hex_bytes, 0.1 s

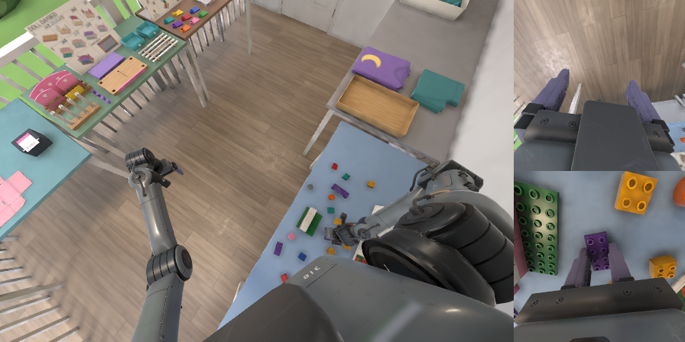R 375 957 -22, 0 100 0, 99 0 -16, 31. L -397 751 226, 0 100 0, 85 0 53, 94. Base. Camera 1730, 0 95 32, 100 0 0

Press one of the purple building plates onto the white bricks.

8008037E6800800800FFB800800800800800800000800800800
